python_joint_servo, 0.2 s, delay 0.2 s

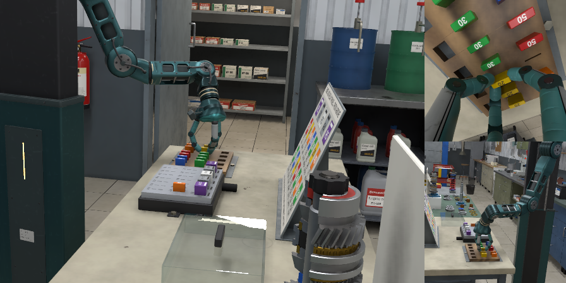R joints 54 16 75 -40 -87 -95, 256 -363 45, 0 0 -100, 75 66 0, 18, tips 0 -10 152, 25 15 151, -10 6 152. Torso joints 812. Base. Camera -1278 -896 480, 92 31 -25, 33 -94 5
arm.servo_j([0.941, 0.276, 1.307, -0.700, -1.517, -1.650])
arm.gripper.move(0.018)
arm.move_thumb(0.000, -0.010, 0.152)
arm.move_index(0.025, 0.015, 0.151)
arm.move_middle(-0.010, 0.006, 0.152)
torso.move(0.812)
base.move(0.000, 0.000, 0.000)

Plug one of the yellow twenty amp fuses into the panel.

arm.servo_j([0.989, 0.247, 1.545, -0.695, -1.647, -1.820])
arm.gripper.move(0.003)
arm.move_thumb(0.000, 0.007, 0.143)
arm.move_index(0.005, 0.003, 0.142)
arm.move_middle(0.013, -0.008, 0.136)
